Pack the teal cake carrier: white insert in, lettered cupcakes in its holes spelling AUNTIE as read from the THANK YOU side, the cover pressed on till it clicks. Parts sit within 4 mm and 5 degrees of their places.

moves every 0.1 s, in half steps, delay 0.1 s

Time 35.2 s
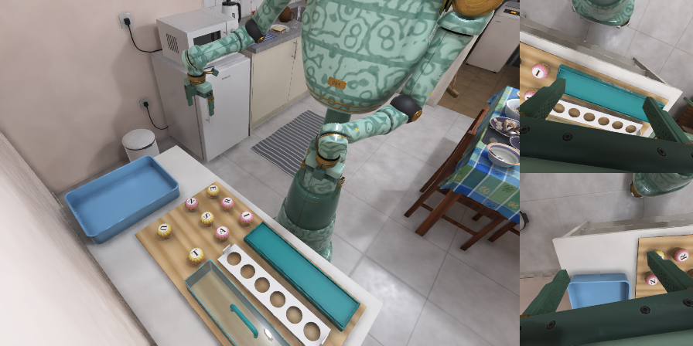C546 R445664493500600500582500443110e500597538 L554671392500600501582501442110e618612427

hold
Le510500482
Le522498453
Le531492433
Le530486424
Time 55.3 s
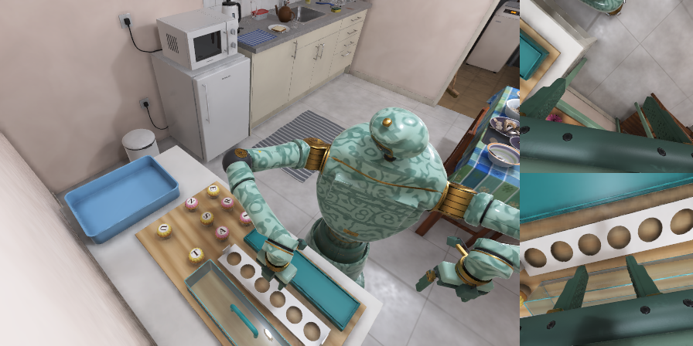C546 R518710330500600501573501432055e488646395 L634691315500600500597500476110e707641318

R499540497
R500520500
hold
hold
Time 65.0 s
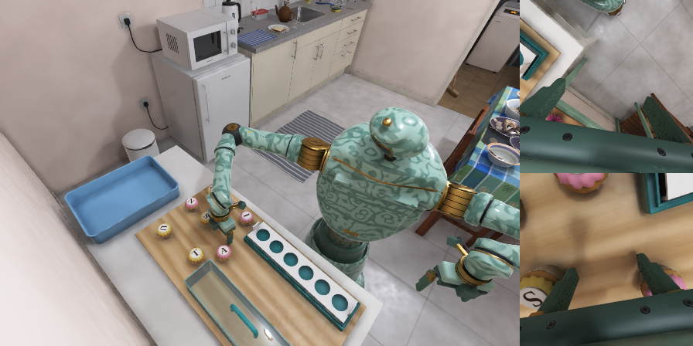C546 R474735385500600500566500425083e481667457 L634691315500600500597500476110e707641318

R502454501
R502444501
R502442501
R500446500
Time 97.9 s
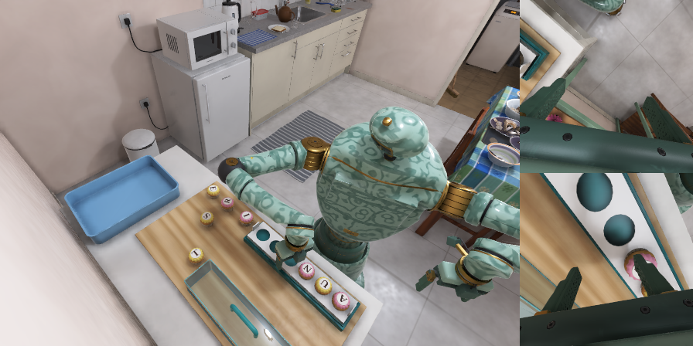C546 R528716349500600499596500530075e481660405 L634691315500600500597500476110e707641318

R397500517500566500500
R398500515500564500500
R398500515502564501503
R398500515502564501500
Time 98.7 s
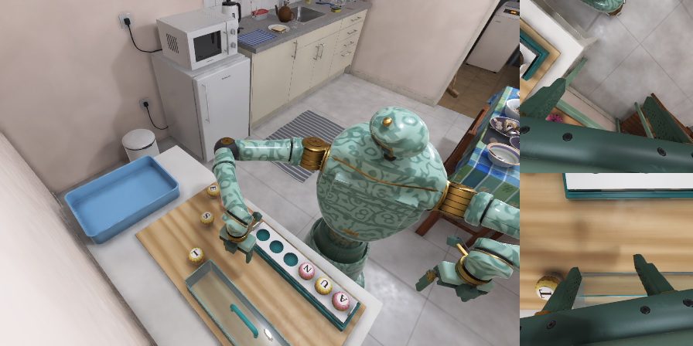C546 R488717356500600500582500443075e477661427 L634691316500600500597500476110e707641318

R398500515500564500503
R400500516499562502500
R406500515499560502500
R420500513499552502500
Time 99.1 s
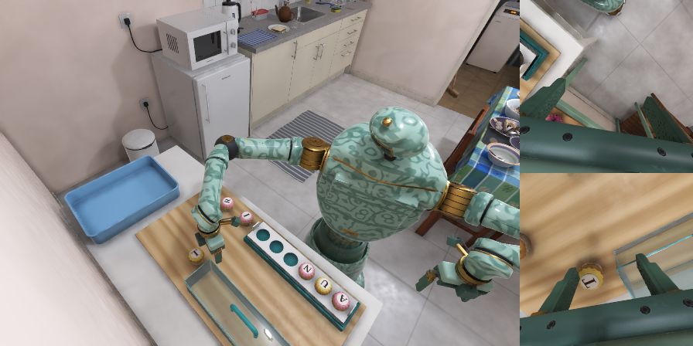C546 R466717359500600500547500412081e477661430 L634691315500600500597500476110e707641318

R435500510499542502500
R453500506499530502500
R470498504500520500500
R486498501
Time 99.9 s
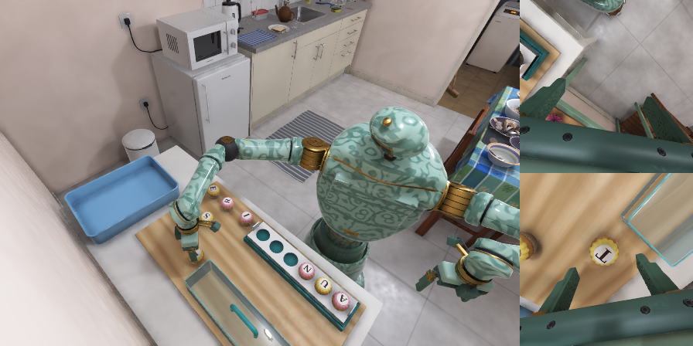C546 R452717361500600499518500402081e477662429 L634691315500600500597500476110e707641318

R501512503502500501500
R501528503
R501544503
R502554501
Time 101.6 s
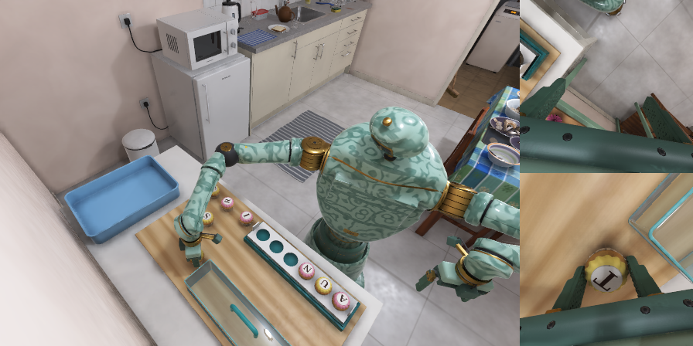C546 R452735361500600500518500402057e477667428 L634691315500600500597500476110e707641318

hold
hold
hold
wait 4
R501482503
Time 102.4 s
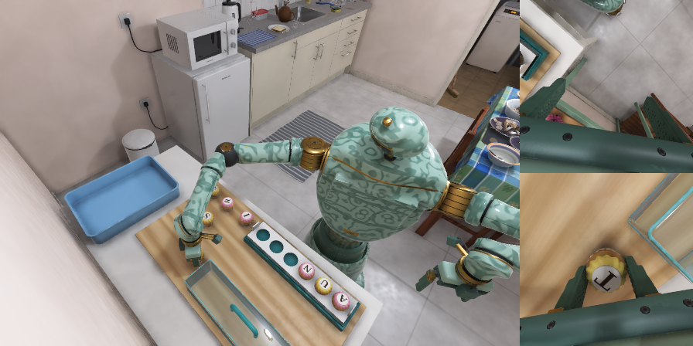C546 R452735361500600500518500402053e477667428 L634691315500600500597500476110e707641318

R501462503
R502436501
R506418501499498497500
R525408500501488498500e501464507
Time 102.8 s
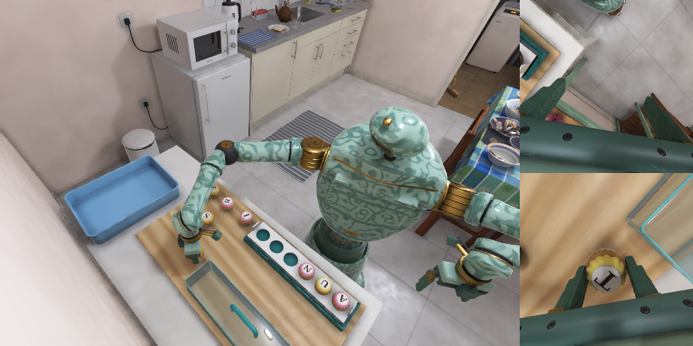C546 R452728361499600500518500402053e477665429 L634691315500600500597500476110e707641318

R548410499500476500500
R583440497500458500500
R608476497501442498500
R620496497503434499500
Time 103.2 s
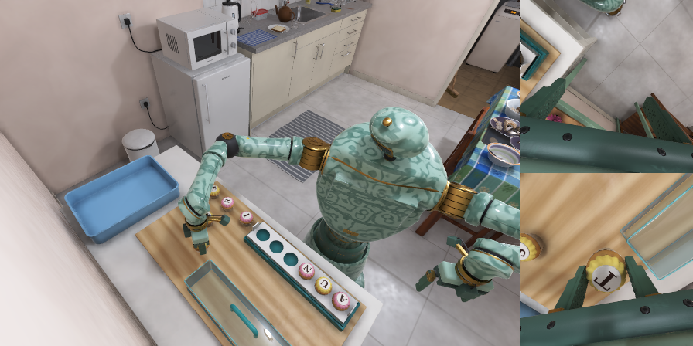C546 R462711361500600499534500406053e477660432 L634691315500600500597500476110e707641318

R622500498502434501500
R624500497501434498500
R624500497501434498500
R624500497501434498500
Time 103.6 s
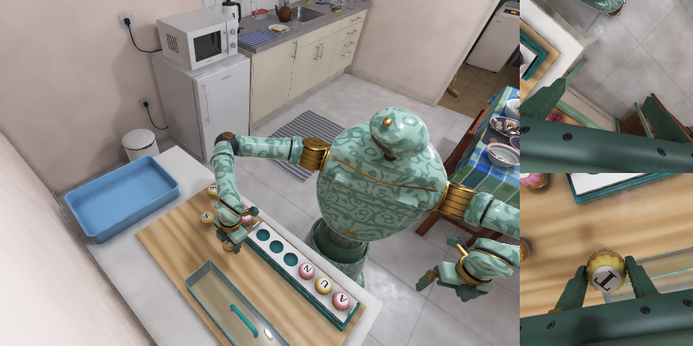C546 R487711360499600500574501432052e477660432 L634691315500600500597500476110e707641318

R624500497501434498500
R624500497501434498500
R624500499501434498500
R619502499501436498500
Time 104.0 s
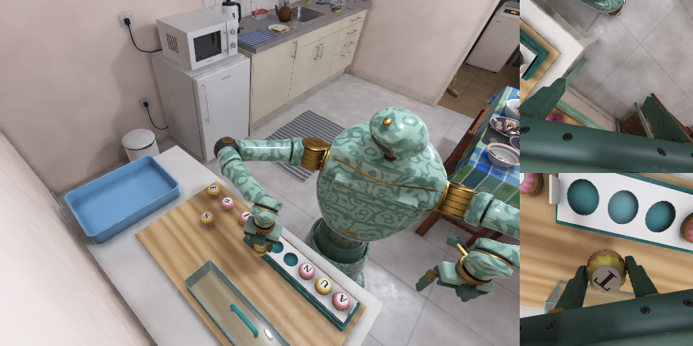C546 R513711359499600500597501474052e477658422 L634691315500600500597500476110e707641318

R607508499501442498500
R581528501501458498500
R552548501501474498500
R524548502499488497500
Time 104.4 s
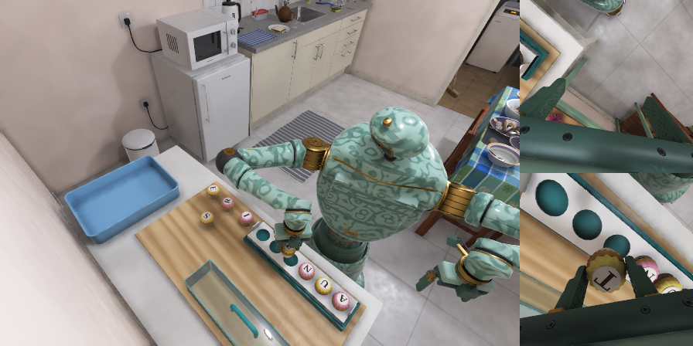C546 R534713359499600500599501514052e480659408 L635691315500600500597500476110e707641318

R508538502
R502520501
hold
hold
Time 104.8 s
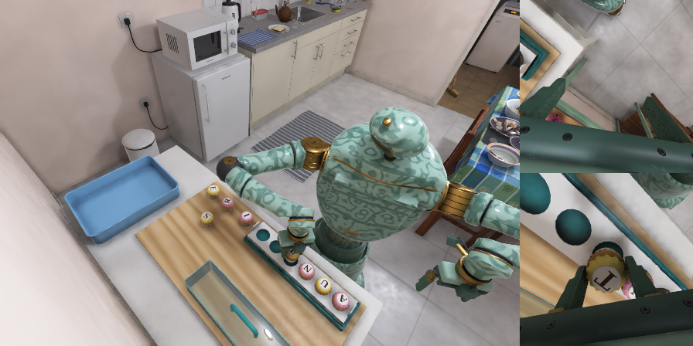C546 R537721359500600500598500519052e481664405 L634691315500600500597500476110e707641318

hold
R502508501500498500500
R504520500
R503526499
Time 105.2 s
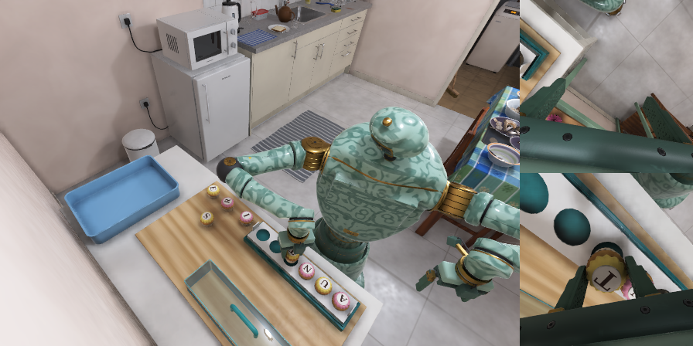C546 R537723359500600500598500520052e481664405 L634691315500600500597500476110e707641318

R502526501
R501524503
R501520503
R500512500
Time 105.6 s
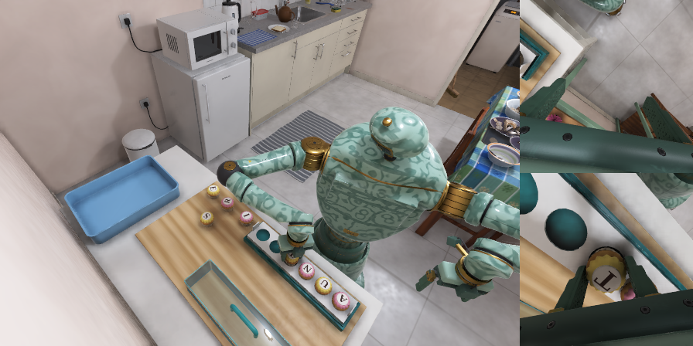C546 R538729359500600500598500520052e481669405 L634691315500600500597500476110e707641318

hold
hold
R500498500500498500520
hold
hold
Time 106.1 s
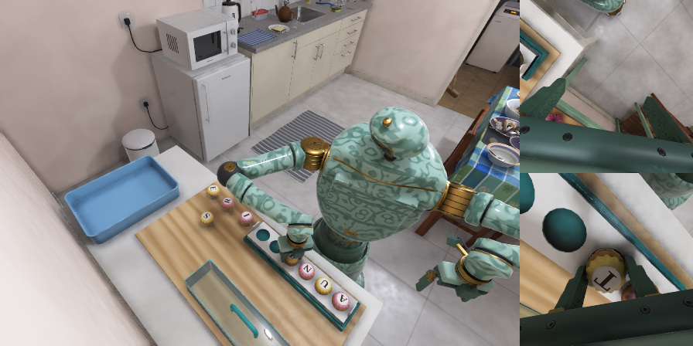C546 R537729359500600500598500520054e481669404 L634691315500600500597500476110e707641318

R501500503
R501496503
R501480503
R499460502499500502500
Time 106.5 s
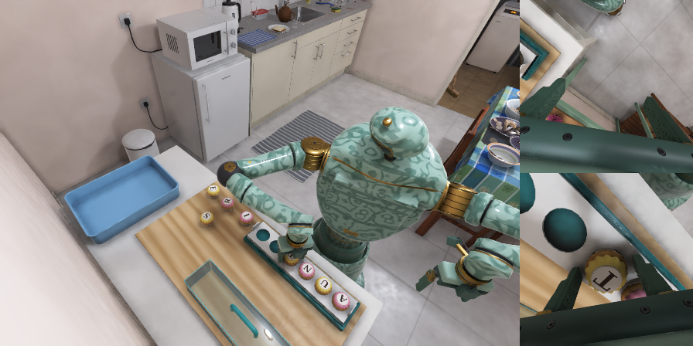C546 R537729359500600500598500521073e481669405 L634691315500600500597500476110e707641318

R489440512
R474432531500500500503
R446454562500496500500
R421484587502494501504
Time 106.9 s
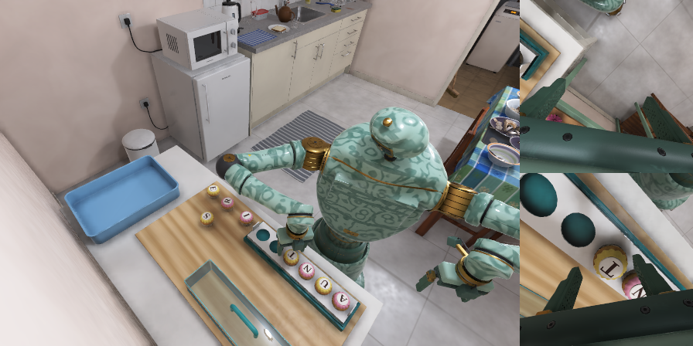C546 R534717363500600499598500521076e478661415 L635691315500600500597500476110e707641318

R408502598502494501500
R404504598502494501500
R404504598502494501500
R407504600502494501504
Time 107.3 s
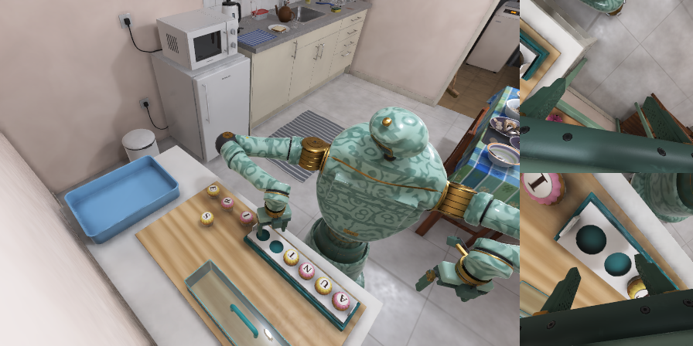C546 R517716381500600499597500525078e477664442 L634691315500600500597500476110e707641318

R423504592502494501500
R438502580e551512603
R455502558501498503500
R470502538501498503500
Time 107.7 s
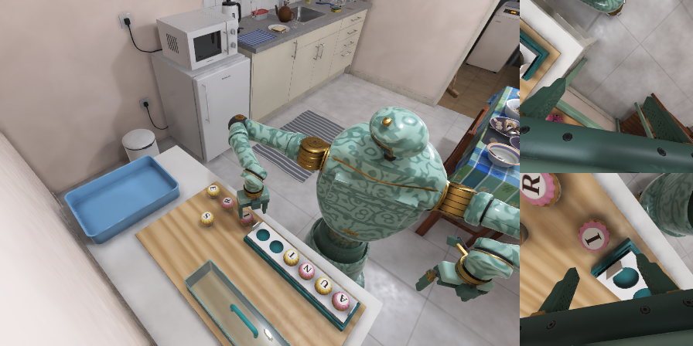C546 R500717401500600499596500529082e490667474 L634691316500600500597500476110e707641318

R484502521
hold
hold
hold
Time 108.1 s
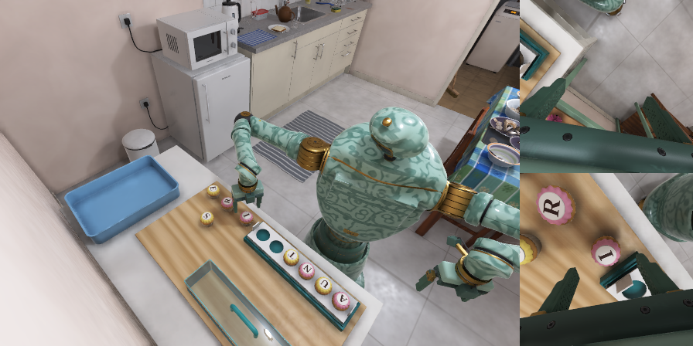C546 R497717404500600500595501530082e492667477 L634691315500600500597500476110e707641318

R500512500
R499528502501500498500
R497544501
R497554501
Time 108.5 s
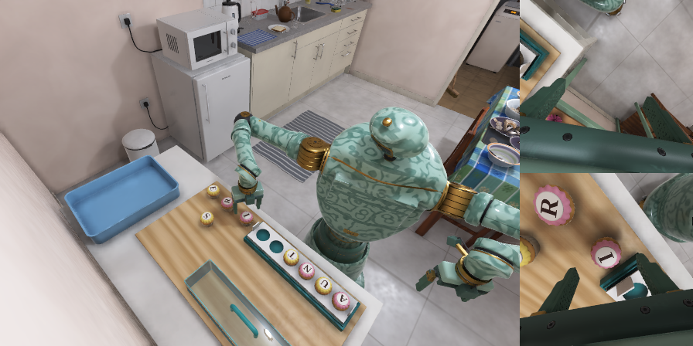C546 R496721404500600500596500530082e491667476 L634691315500600500597500476110e707641318

R499556502
R501550503e499510497
R501540503499500502500
R500526500
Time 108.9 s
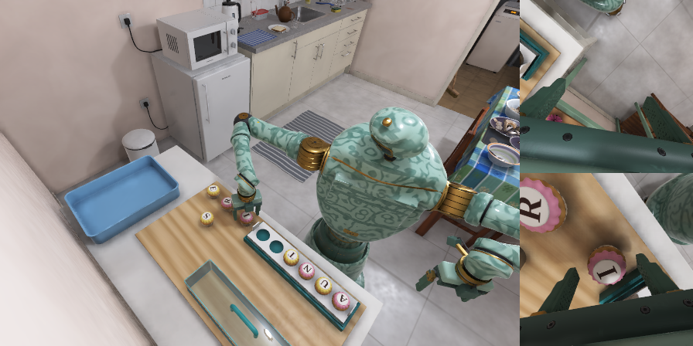C546 R496733405500600501596499530082e491668476 L634691315500600500597500476110e707641318

R500514500
hold
R502498501500500500500
hold
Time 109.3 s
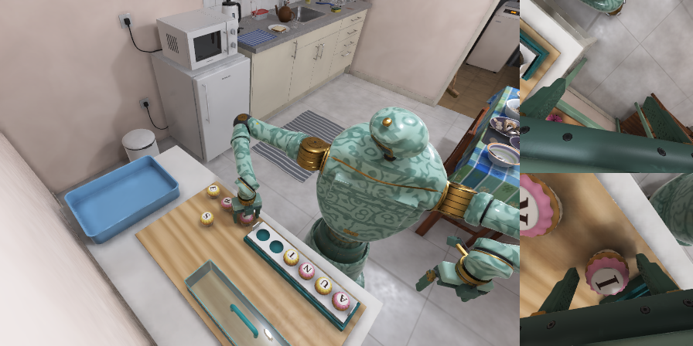C546 R496736404500600500595500530082e491668476 L634691315500600500597500476110e707641318

R500498500500500500474
hold
hold
hold
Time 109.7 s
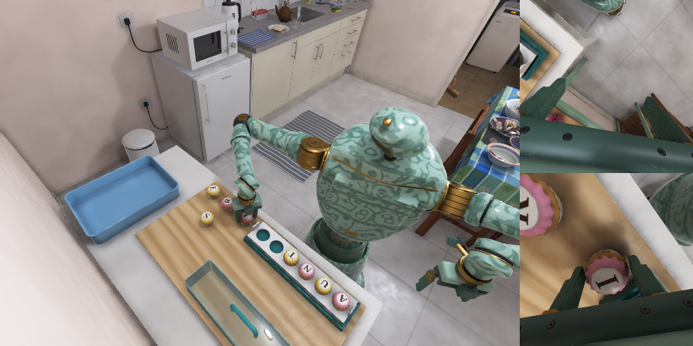C546 R496735404500600500595500530056e491668476 L634691315500600500597500476110e707641318

R501500503500500500496
hold
hold
R500500500
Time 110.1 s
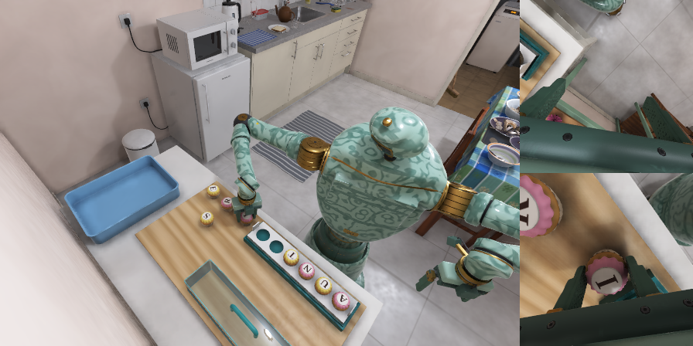C546 R496735405500600500595500530054e491668476 L634691315500600500597500476110e707641318

hold
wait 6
R499500497
hold
R500500500
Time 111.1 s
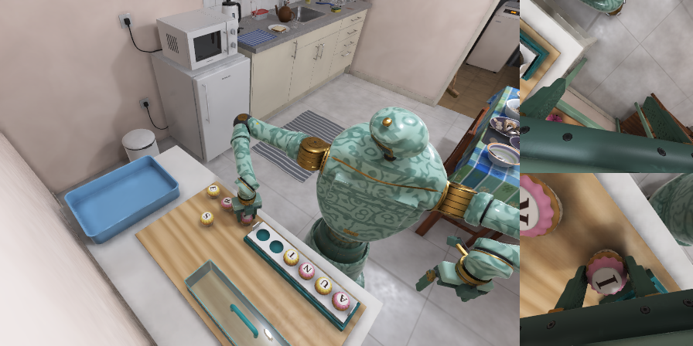C546 R496735404500600500595500530053e491668475 L634691316500600500597500476110e707641318

hold
R501496503
R502480501
R500460500
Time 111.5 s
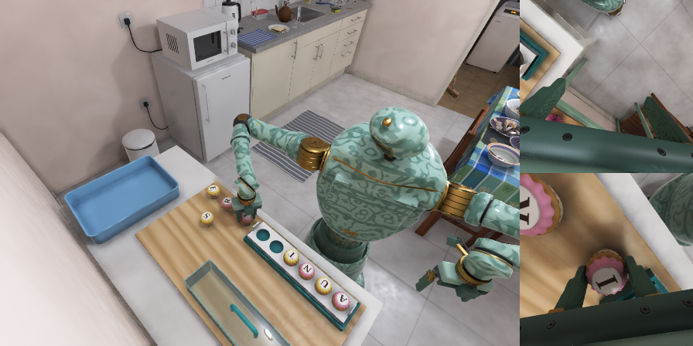C546 R496735404500600500595500530053e491668475 L634691315500600500597500476110e707641318

R500432500
R505410496
R526406473500494500500
R550420445500486500500
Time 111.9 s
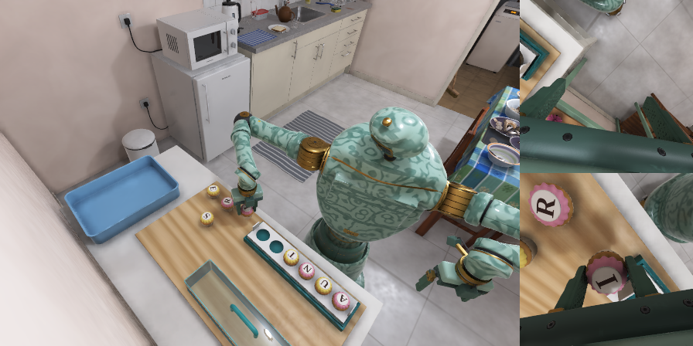C546 R497719404500600500595500530053e491667476 L634691316500600500597500476110e707641318

R572452418501478498500
R586482404501474498500
R591498399501474498500e452486337
R588504405500476500500
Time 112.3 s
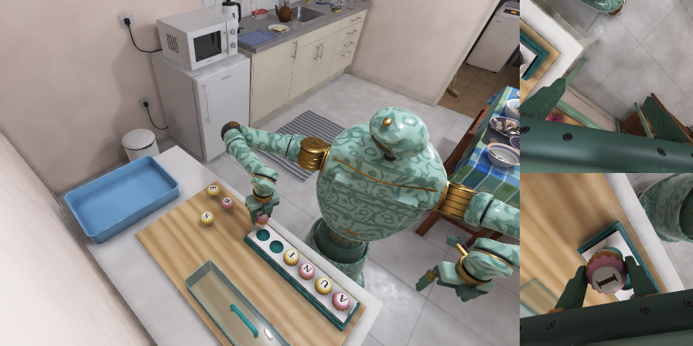C546 R514711384500600501588500547052e478663446 L634691315500600500597500476110e707641318

R571524425498480499500
R548548449498486499500
R523550474498492499500
R509540491
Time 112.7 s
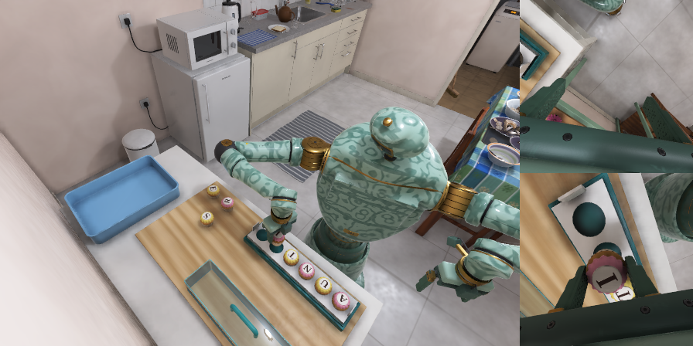C546 R525719372499600501583500556052e477665426 L634691315500600500597500476110e707641318

R503522499
R502508501
hold
hold
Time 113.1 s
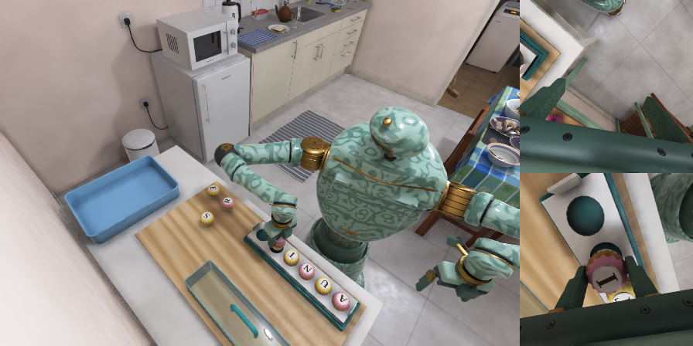C546 R525722372500600500583500556052e477667425 L634691315500600500597500476110e707641318

R500508500500506500500
R499518497500512500500
R499524497500510500500
R501526498
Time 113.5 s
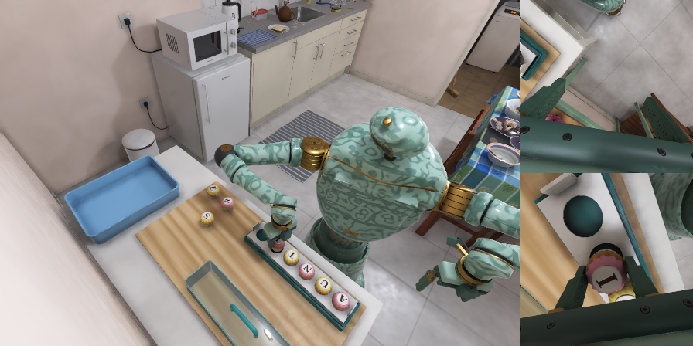C546 R525724371500600500586500552052e477667425 L634691315500600500597500476110e707641318

R500524500500502500500
R500522500
R500512500
hold
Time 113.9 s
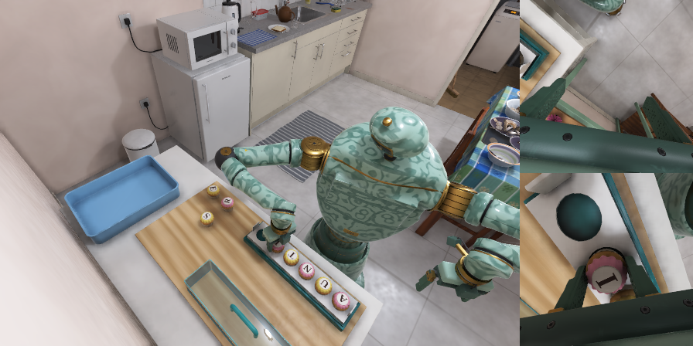C546 R525729371500600500586500551053e477670425 L634691315500600500597500476110e707641318

hold
R499500502500500500519
hold
hold
hold
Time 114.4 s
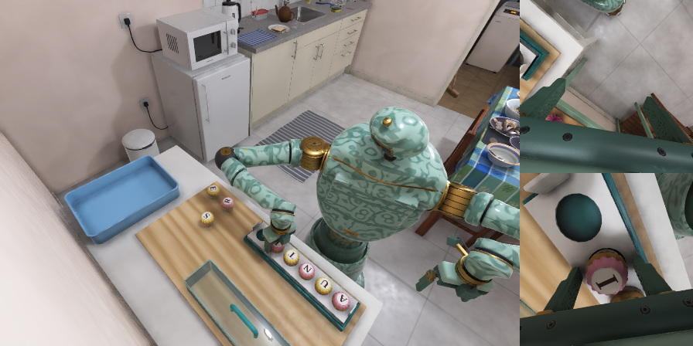C546 R525730371500600500586500551072e477670425 L634691315500600500597500476110e707641318

R502490501
R502474501498500499500
R498454504498504499500
R491436509498512499500
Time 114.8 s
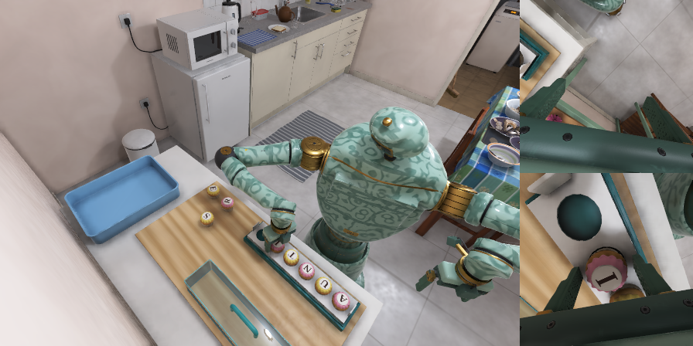C546 R525726371500600500586500550072e477668426 L634691315500600500597500476110e707641318

R479440523500528500500
R463464539500548500500
R453488549501562498503
R449498552501566498500
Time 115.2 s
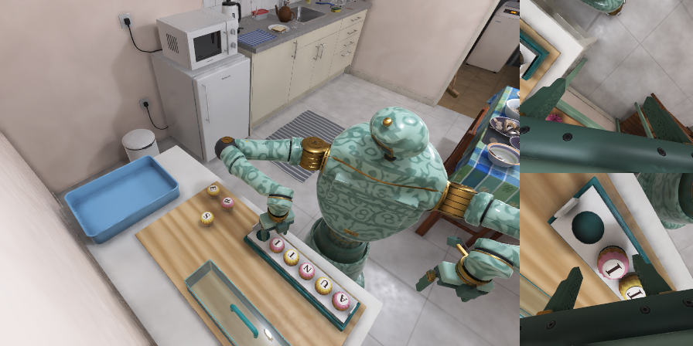C546 R519716377500600499596500526072e477664439 L634691315500600500597500476110e707641318

R449500552503566499500
R449502552502564501500
R449502552502564501500
R449502552500566500500
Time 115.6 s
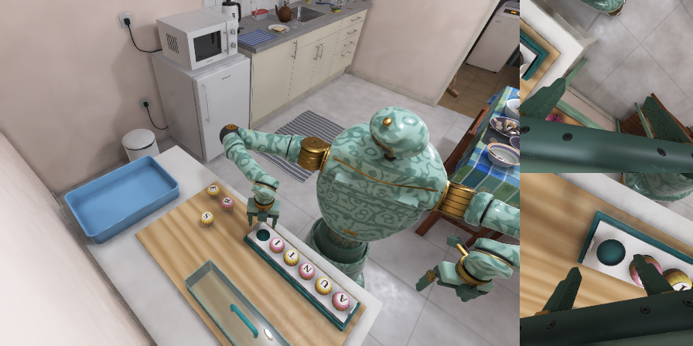C546 R508717388500600499598500478075e481665457 L634691315500600500597500476110e707641318

R449500552501566498500
R449500552501564498500e534508568
R449500552500564500503e536510563
R449502552502566501500e536504556
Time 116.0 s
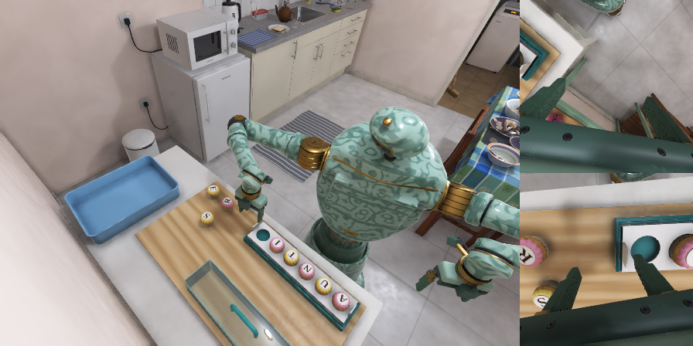C546 R499717397501600499580499440075e487665469 L634691316500600500597500476110e707641318

R451502553502566501500e535502549
R451502553500564500500
R449500552500564500500
R449500552500564500500e533496536
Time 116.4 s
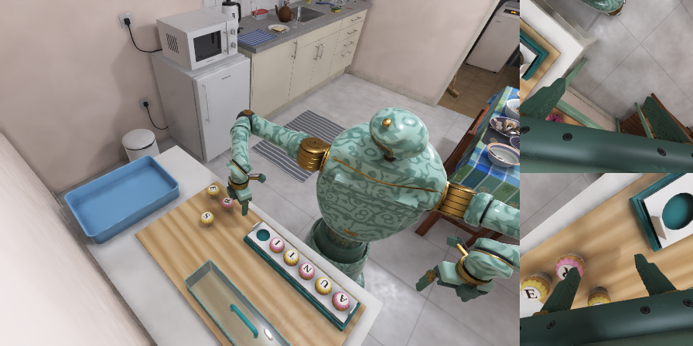C546 R488717408500600499542499409078e495666481 L634691315500600500597500476110e707641318

R450500550500564500503e529498530
R450502550500564500500e527496526
R449502552502566501500e523494521
R449500552502566501500e520492518
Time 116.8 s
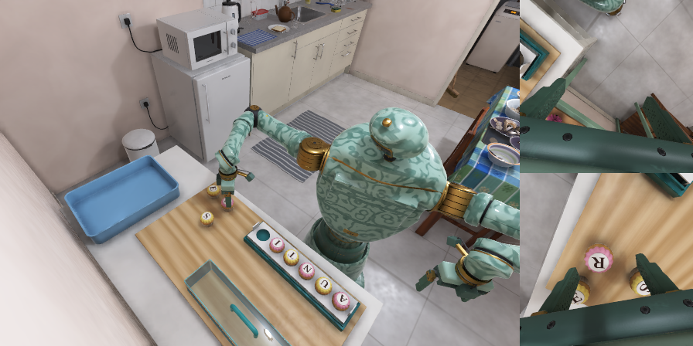C546 R477718419501600499495499400081e501665488 L634691315500600500597500476110e707641318

R451500553500564500500e520492518
R452500551500564500500e516492513
R453502549500560500500e511490508
R458502543500554500500e510492507
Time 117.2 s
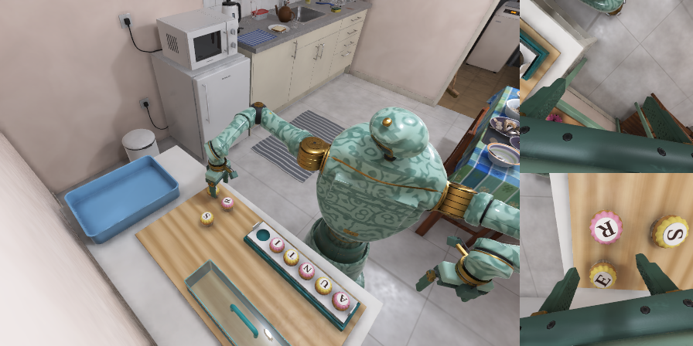C546 R467718430500600499449500414081e505664491 L634691315500600500597500476110e707641318

R466500534500544500500e504494502
R476498523500530500500
R488500514502516501500
R494500506
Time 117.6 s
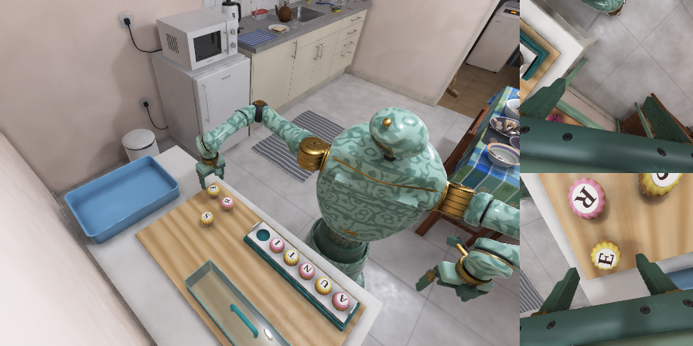C546 R459718437501600499424500435081e507662492 L634691316500600500597500476110e707641318

hold
R500498500499500502500
hold
R502500501500500500500
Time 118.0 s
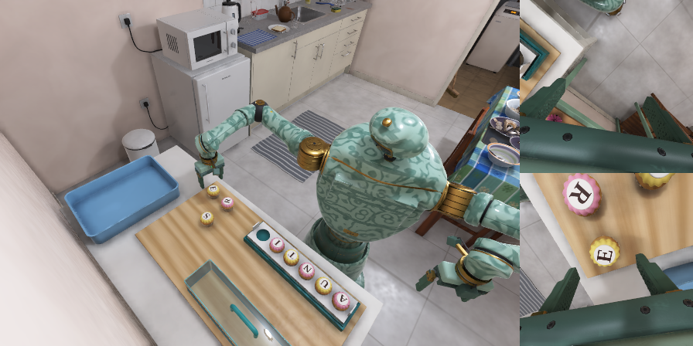C546 R458718438500600500422500437081e507662492 L634691315500600500597500476110e707641318

hold
hold
R500512500
R501526498
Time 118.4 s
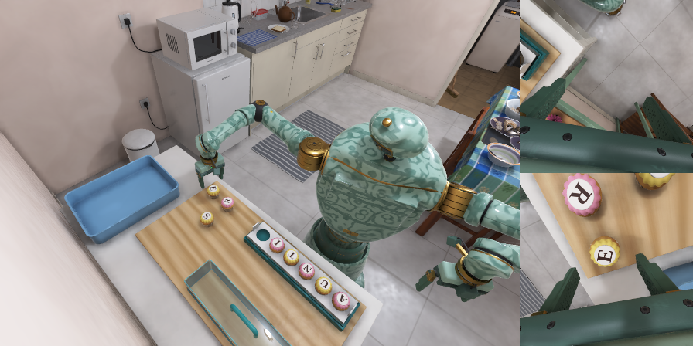C546 R459718438500600500422500437081e507662492 L634691315500600500597500476110e707641318

R501540498
R501550498e496518498
R501554498500500500500e496522498
R502550501e498516499
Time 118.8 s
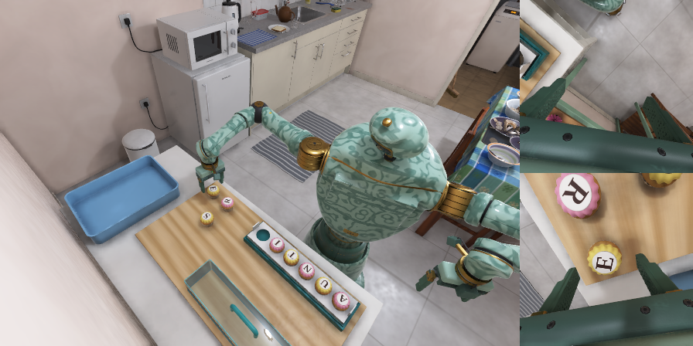C546 R459726437500600500422500437081e506664492 L634691315500600500597500476110e707641318

R502538501e496510495
R502524501e500506500
R500512500e500506500
hold
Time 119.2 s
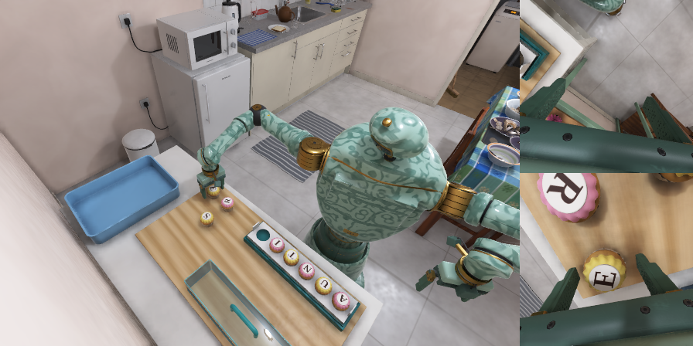C546 R459735437501600500422500437081e505667491 L634691315500600500597500476110e707641318

hold
hold
R502500501500500500475
hold
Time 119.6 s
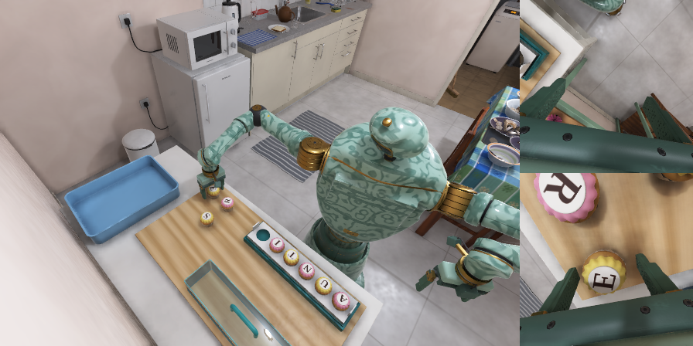C546 R459735437500600500422500437079e505667491 L634691315500600500597500476110e707641318

hold
hold
R500498500500500500495
hold
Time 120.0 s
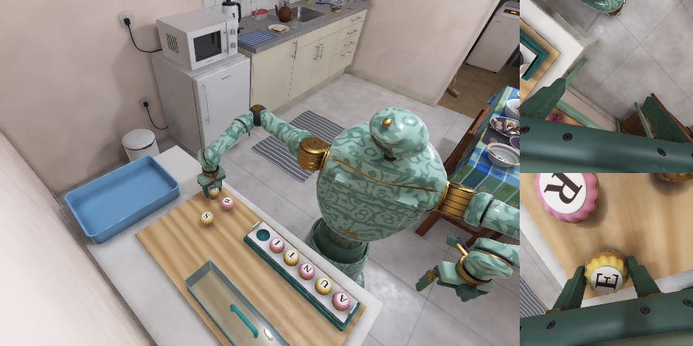C546 R459736437500600500422500437055e505667491 L634691315500600500597500476110e707641318

hold
hold
hold
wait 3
R501480503
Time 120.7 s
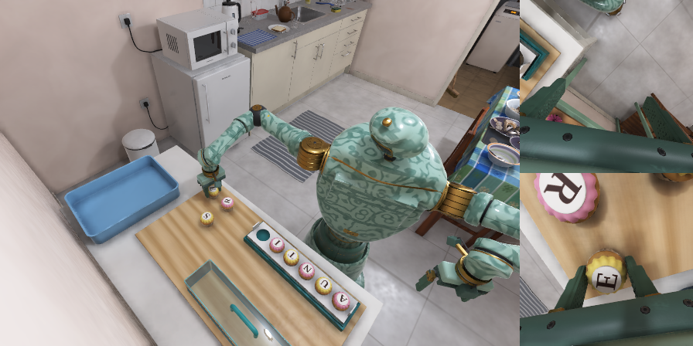C546 R459735437500600500422500437052e505667491 L634691315500600500597500476110e707641318

R501458503502500501500
R500430500e506482506
R502412496500496500500e502480501
R511410488500478500500e502480501
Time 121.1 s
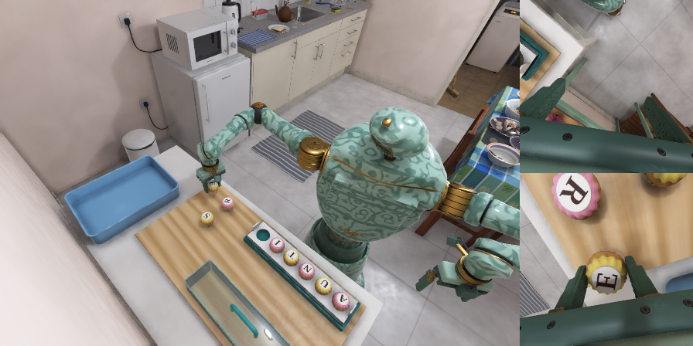C546 R459722437500600500423500436052e506664492 L634691315500600500597500476110e707641318

R523424478500458500500e497484496
R532452470501442498500e492498493
R534478466501434498500
R535492464500432500500
